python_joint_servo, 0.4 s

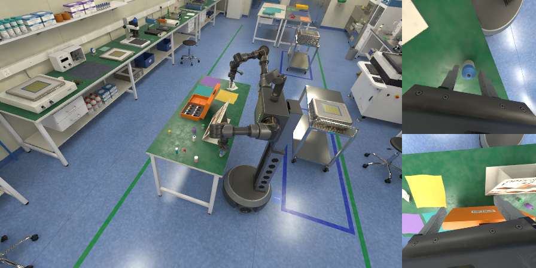R joints -10 125 11 117 -72 30 128, 374 -511 363, 0 0 -100, 0 100 0, 110. L joints 92 16 -127 124 -57 -18 -128, 370 156 52, 0 0 -100, -64 77 0, 46. Torso joints 784. Base. Camera 429 1335 1377, 8 -72 -69, -98 -17 5
right.servo_j([-0.167, 2.185, 0.187, 2.034, -1.258, 0.526, 2.230])
right.gripper.move(0.110)
left.servo_j([1.605, 0.279, -2.223, 2.157, -0.994, -0.309, -2.242])
left.gripper.move(0.046)
torso.move(0.784)
base.move(0.000, 0.000, 0.000)

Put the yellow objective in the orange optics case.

left.servo_j([1.590, 0.277, -2.227, 2.144, -0.989, -0.319, -2.252])
left.gripper.move(0.042)
